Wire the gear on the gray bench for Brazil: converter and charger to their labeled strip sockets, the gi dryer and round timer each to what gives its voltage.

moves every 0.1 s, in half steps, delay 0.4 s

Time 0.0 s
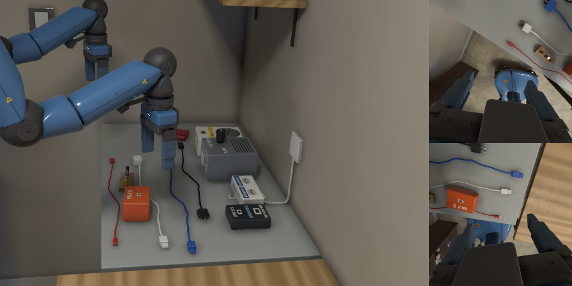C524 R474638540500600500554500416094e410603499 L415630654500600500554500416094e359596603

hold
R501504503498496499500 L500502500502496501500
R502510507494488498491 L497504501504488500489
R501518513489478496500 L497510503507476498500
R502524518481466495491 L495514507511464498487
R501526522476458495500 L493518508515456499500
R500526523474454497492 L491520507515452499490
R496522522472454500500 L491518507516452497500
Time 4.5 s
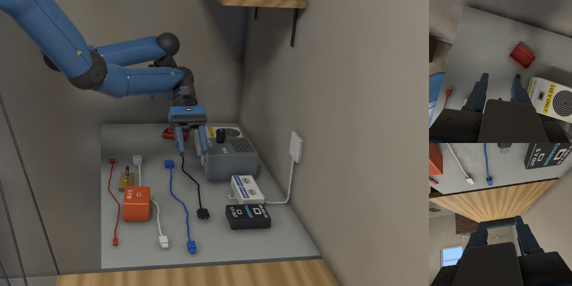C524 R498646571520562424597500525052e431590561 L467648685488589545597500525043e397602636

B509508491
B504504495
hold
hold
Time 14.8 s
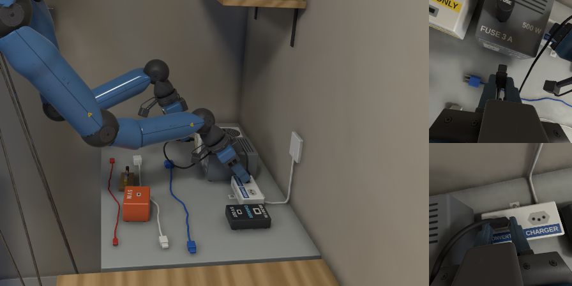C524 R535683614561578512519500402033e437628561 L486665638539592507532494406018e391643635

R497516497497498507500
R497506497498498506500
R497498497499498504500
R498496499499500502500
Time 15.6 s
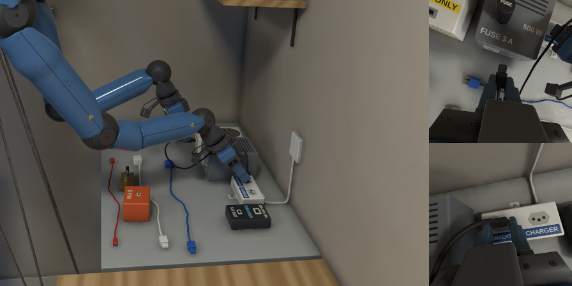C524 R535683614560579512519500402033e436629560 L488665639538592507533494406018e392643636

hold
hold
R496496499500500500500
hold
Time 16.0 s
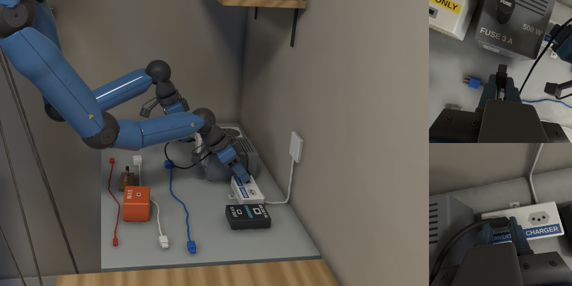C524 R535683614560579512519500402033e436629560 L488665638538592507532494406018e392643635

R500500500
R500498500
R494492498
R484480496
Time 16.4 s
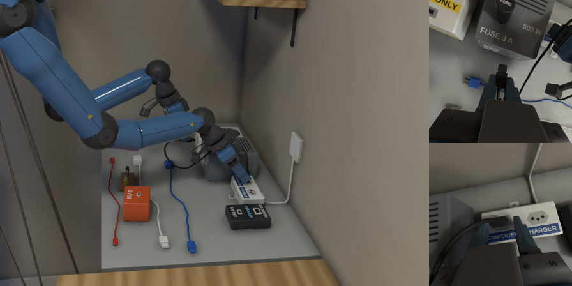C524 R535683614560579512519500402047e436629560 L487665638538592507532494406018e392643635

R472466496
R463454497499498502488 L500494500501502498500
R457450506497488503500 L503484503
R457450518495478507470 L508476507503502497500
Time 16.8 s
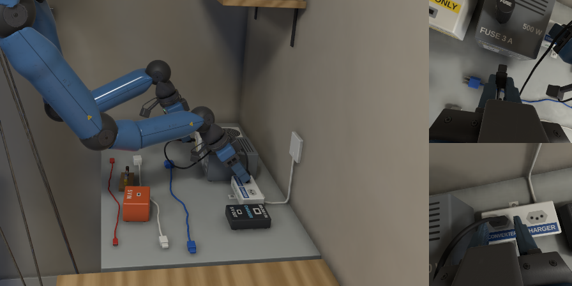C524 R534681614560579512519500402047e434630559 L487665638538592507532494406018e392643635

R468458533494468511500 L514470509504506495500
R484464548493458512460 L512468507505508493500
R507470556493452512469 L509476499507506494500
R523478558493448512500 L505490491506506496500
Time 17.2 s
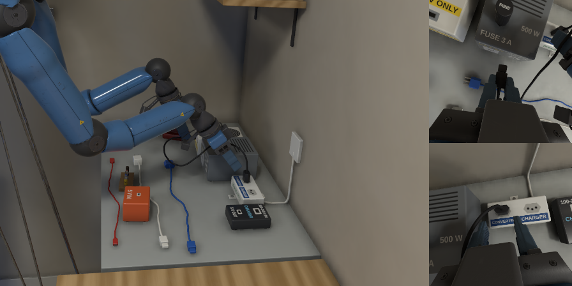C524 R524670615557581515528499404046e429633557 L488662639540591508531494405018e393642636

R531488554493448512500 L504510482506508496500
R531496550494450511500 L505532476505508498500
R527500542495456507500 L512554473503508497500
R522504534496462505500 L517564472501506498500
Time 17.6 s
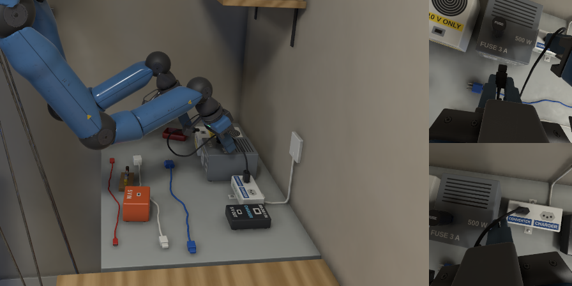C524 R525664626541587528560498420000e438627562 L490657639544589509526497403018e394642635

R515504523497472503500 L514554480501504498500
R510500514499484502500 L511538487
R504500508 L505520493
R500498504500498500500
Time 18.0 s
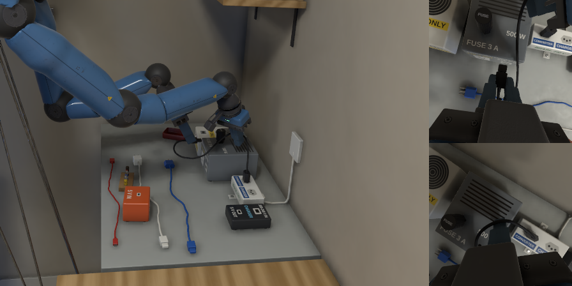C524 R531664636524590535583500445000e452614569 L493668633546588509520500402018e391643634

hold
hold
hold
hold
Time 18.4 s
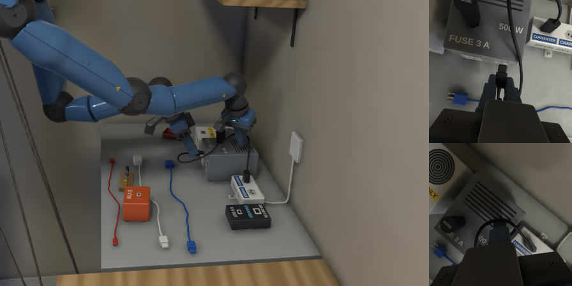C524 R532665637520591536587500451000e455609571 L495673631547588509520500402018e391643634

R496510500 L502518501
R494522500 L504538501502502501500
R496528500 L503542503
R498526499 L503536503
R500524500 L504532501
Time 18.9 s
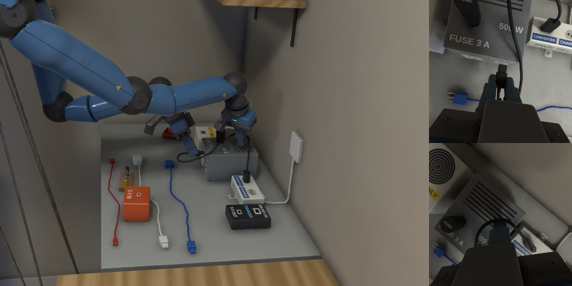C524 R532666637520591536587500451000e455609571 L495675631547588509520500402018e391643634

R500524500 L504526501
R498528499 L504518501
R499532497 L506514502500500500500
L509508503
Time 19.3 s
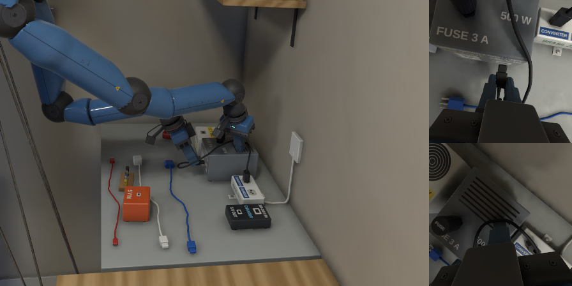C524 R532670638520591537587500451000e455609571 L496683632546588509519501402018e390643634

R499532497 L511504504
L518502504
L524502505
L528502506501500498500
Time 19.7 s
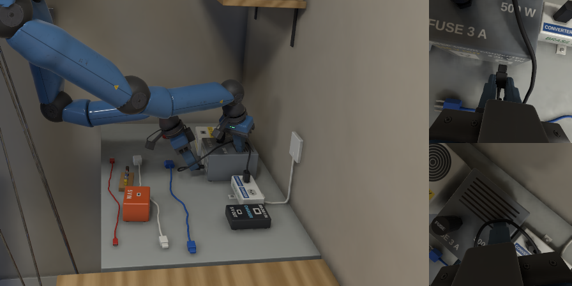C524 R532670638521590537587500451000e455609571 L496686632547588510519501402018e390643634

L532500506500500494500
L532500506500500494500
L538500508
L534500506502500494500
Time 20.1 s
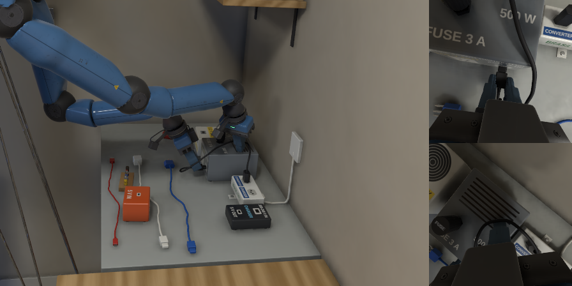C524 R532670638521590537587500451000e455609571 L499686633547588510519501402018e393642634

hold
hold
hold
L519500505500500494500
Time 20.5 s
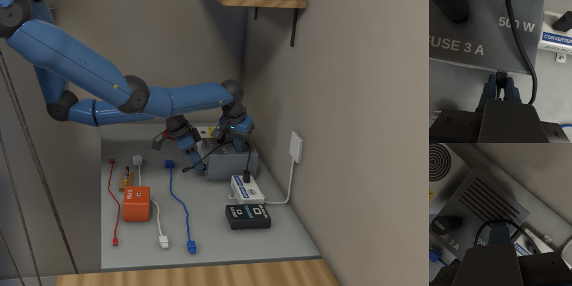C524 R532670638522590537587499451000e455609571 L501686633547588510519501402018e395642634

L512500502500500496500
L507500503501500498500
L506500502500500500500
hold
R501532498 L506500500
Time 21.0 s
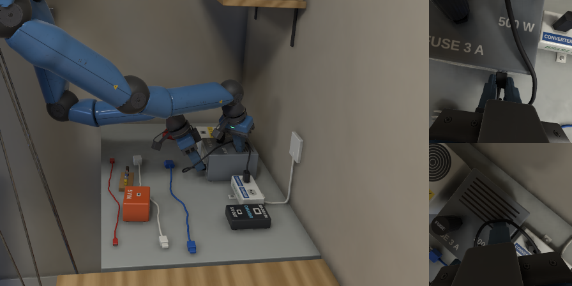C524 R532670638521590537587500451000e455609571 L501686633547588510519501402018e395642634

hold
hold
L504500501500500500513
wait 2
L504500501
hold
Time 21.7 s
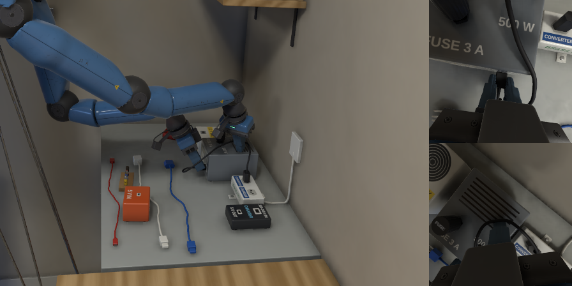C524 R532670638521591537587500451000e455609571 L501686633546588510519501402018e395642634

hold
R499530497 L501498503
R499524497 L496486500
R500514500 L486468497
R500500500 L472446494
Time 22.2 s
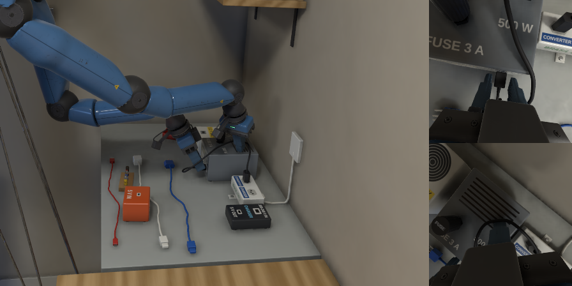C524 R532670638521590537587500451000e455609571 L500685633547588510519501402031e395642634

R500486500 L463430495
R500470500 L458422493
R497462497 L455422494502502501500
R495462492496498499500 L456428498503504503500
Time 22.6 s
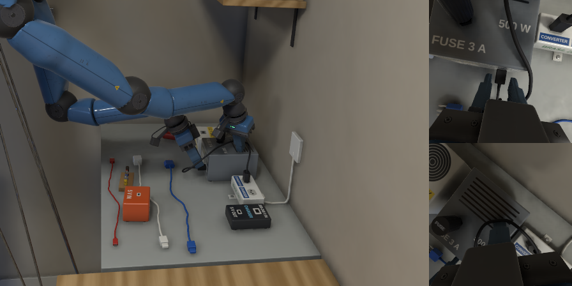C524 R532670638520591537587500451000e455609571 L498680632547588510519501402031e392643634

R492464480490492498510 L462442509510510508503
R488466464481488499507 L469466527519518513500
R482470444472486500510 L475488540525524518507
R476478427466484500500 L477504545528528523500
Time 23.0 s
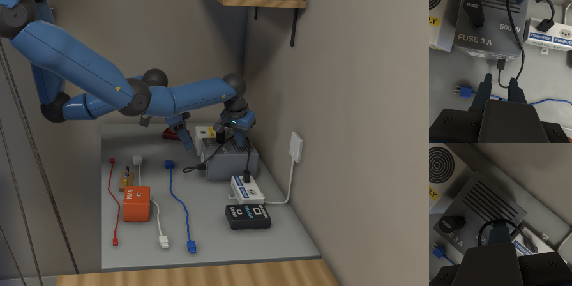C524 R532664637520591536587500451000e454610570 L489663631547588510518502402031e389643634

R473488413461484501511 L479512545531530526511
R471502406461486502500 L481520540530532528500
R472514404463486503506 L481524534529532530505
R470526402462486505500 L483528530529532532500
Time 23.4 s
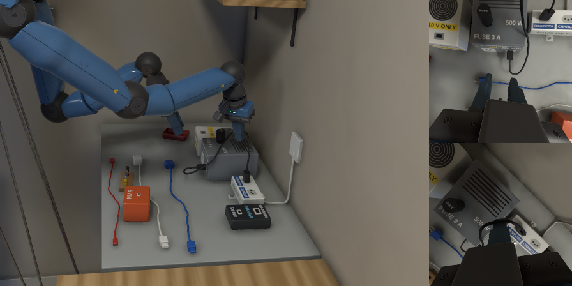C524 R529657627518596522591492460010e452613569 L482656637539591517502518402038e390643634

R471534400462486505506 L482530525527532531503
R469536399462486505500 L481532523527532529500
R469538399463488508505 L480534520527532529504
R469536399463488508500 L479532518525532531500
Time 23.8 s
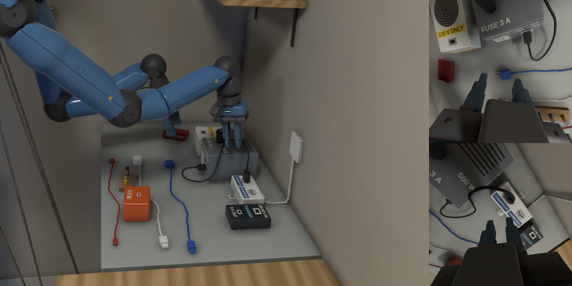C524 R523658607516599497595484474022e448619565 L477661646524592530472536411047e392642634

R467534398466486506503 L482532515525532531500
R466532402466488506500 L485532512525532531500
R468530403466488506500 L488530508524532532500
R466528402465488508500 L492528505523530536500
